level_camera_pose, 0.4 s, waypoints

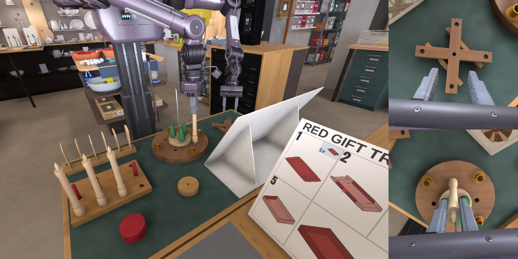R -8 303 680, 0 100 0, -21 0 -98, 18. L 171 400 879, -10 86 -49, -98 0 21, 46. Base. Camera 483, -1 50 87, 100 3 0
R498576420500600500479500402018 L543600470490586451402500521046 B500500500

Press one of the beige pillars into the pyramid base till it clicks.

R498578420500600500479500402000
